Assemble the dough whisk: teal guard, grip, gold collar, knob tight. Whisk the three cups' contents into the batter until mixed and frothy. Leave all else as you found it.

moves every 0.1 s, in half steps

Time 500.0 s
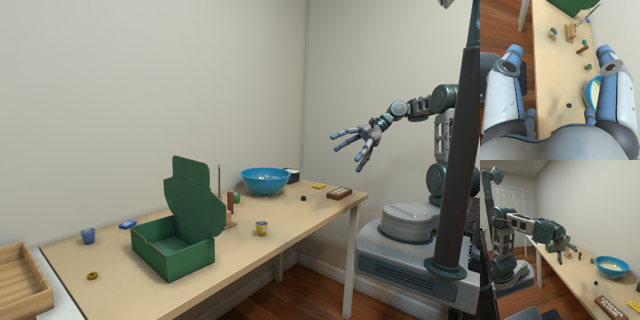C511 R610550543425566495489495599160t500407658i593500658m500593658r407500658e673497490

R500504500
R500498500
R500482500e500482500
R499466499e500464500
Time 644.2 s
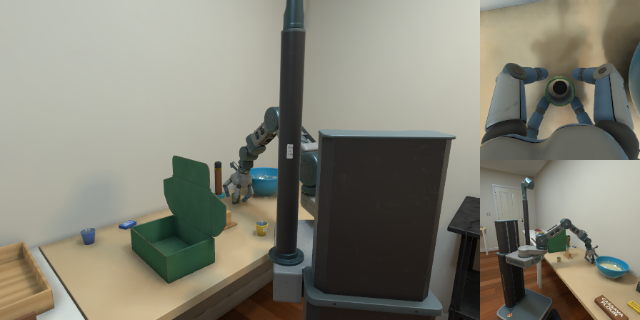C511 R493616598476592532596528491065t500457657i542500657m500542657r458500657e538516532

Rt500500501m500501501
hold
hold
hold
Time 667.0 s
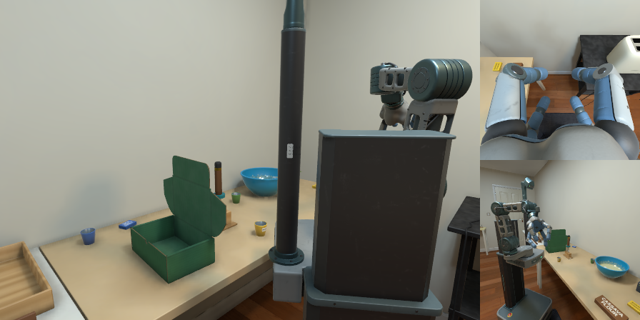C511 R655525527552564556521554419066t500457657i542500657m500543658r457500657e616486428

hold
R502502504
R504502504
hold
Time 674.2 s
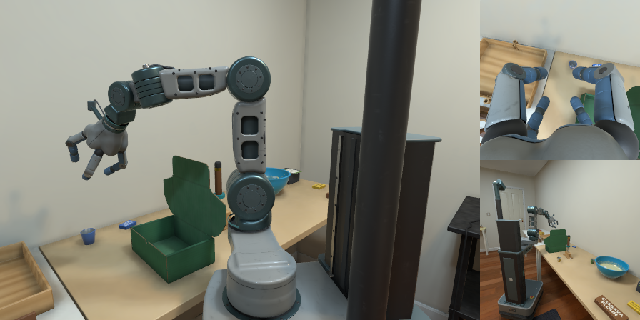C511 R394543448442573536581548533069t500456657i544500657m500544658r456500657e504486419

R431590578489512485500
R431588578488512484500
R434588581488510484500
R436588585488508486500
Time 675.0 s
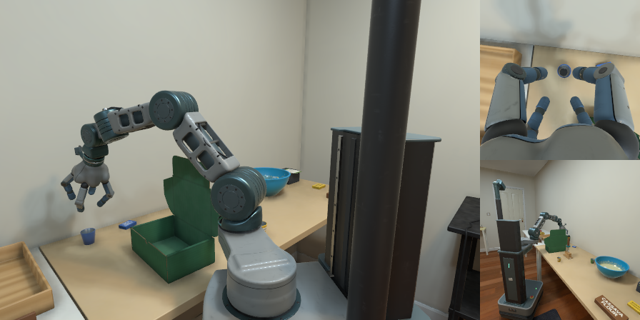C511 R368580481463588528592533519068t500456657i544500657m500544658r456500657e458502433

R460598564494498492500
R471596547495500493500
R486576525
R496554510
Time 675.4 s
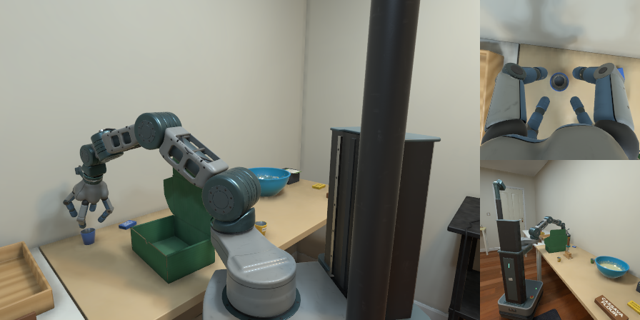C511 R363598489467591525594529518068t500456657i544500657m500544658r456500657e446516441

R500528503
hold
R500500500
hold
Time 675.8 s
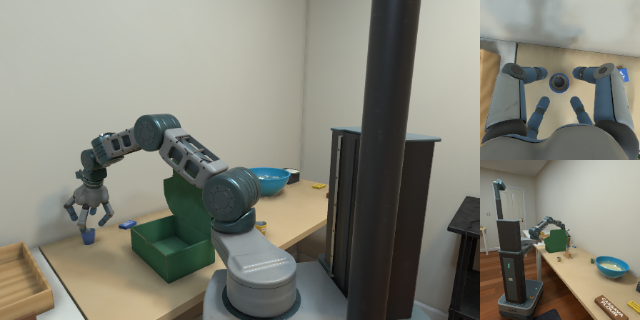C511 R363601489466591526594530518068t500456657i544500657m500544658r456500657e445517441

hold
hold
hold
R504498501
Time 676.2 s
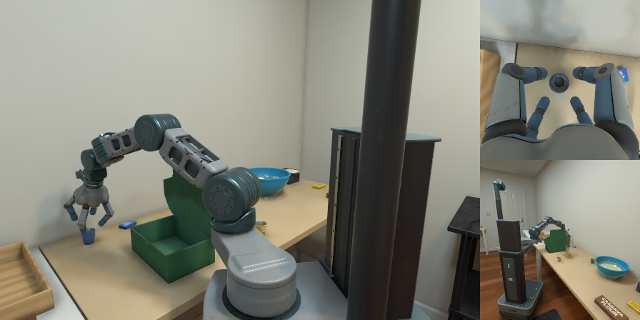C511 R363600489466590526594530518068t500456657i544500657m500544658r456500657e445517441

R507498501
hold
hold
hold
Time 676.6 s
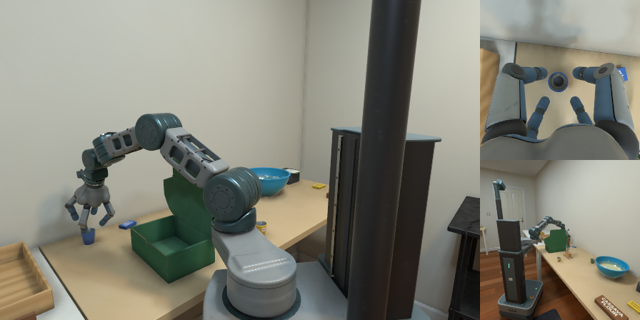C511 R363600489466590526594530518068t500456657i544500657m500544658r456500657e446517441

R494510503
R490522505
R487536505
R487546505
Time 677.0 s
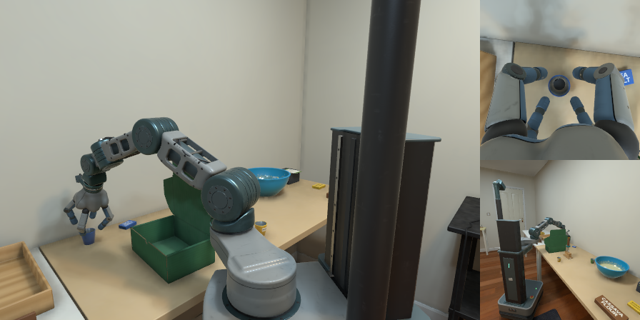C511 R361606490466591526594530518068t500456657i544500657m500544658r456500657e443519442

R492552503
R499550501e490532508
R501540501
R504526501
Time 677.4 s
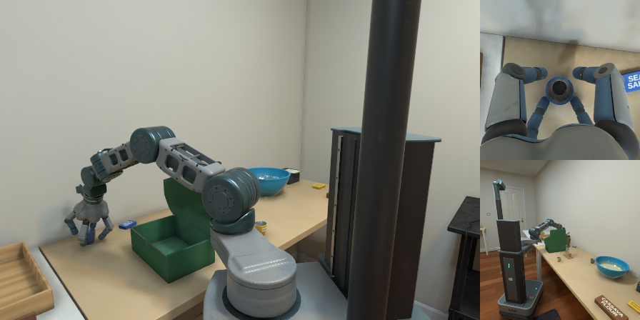C511 R361615491466591526594530518068t500456657i544500657m500544658r456500657e441526443

R500514500
hold
hold
Rt500505500i494500500m500494500r506500500
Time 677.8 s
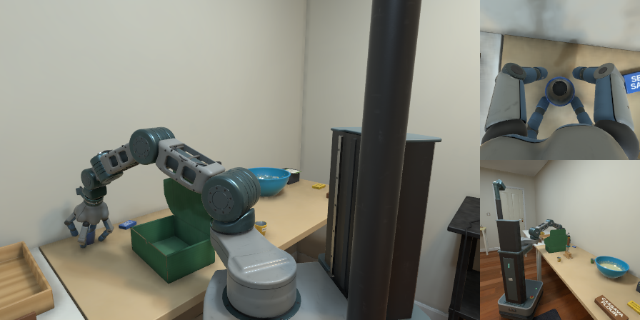C511 R361616490466591526594530518068t500456657i544500657m500544658r456500657e440526443

Rt500511500i488500500m500488500r512500500
Rt500511500i488500500m500488500r512500500
Rt500511500i488500500m500487500r512500500
Rt500501500i498500499m500497499r502500499
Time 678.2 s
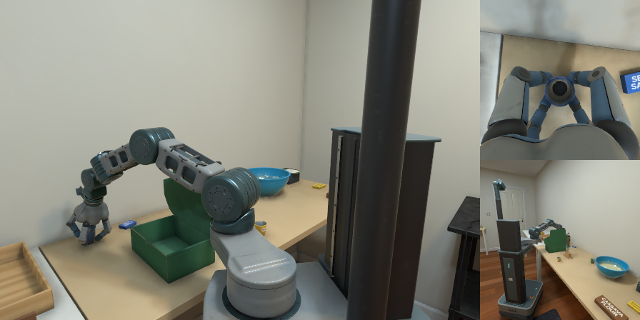C511 R360616490466591526594530518043t500469657i531500658m500531658r469500658e440526443

Rt500503499i494500498m500494498r506500498
Rt500505498i490500496m500489496r510500496
Rt500507497i489500496m500488495r512500496
R501496499
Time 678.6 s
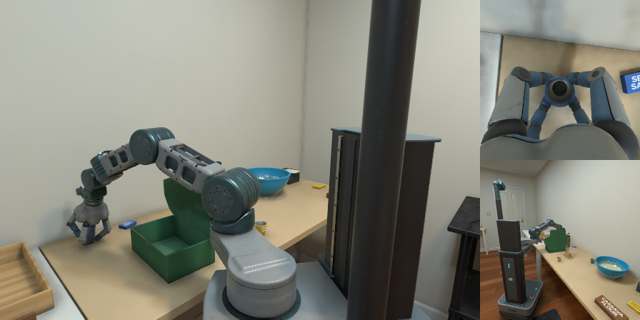C511 R361616490466591526594530518041t500470656i530500657m500530657r470500657e440526443

R501482499
R501466501r511500496
R501450501
R501444501
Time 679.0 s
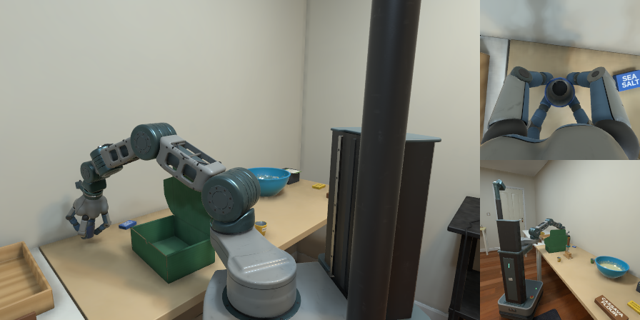C511 R361609490466590526594530518041t500470656i530500657m500530657r470500657e442523443

R500450500
R501464501
R501482501
hold
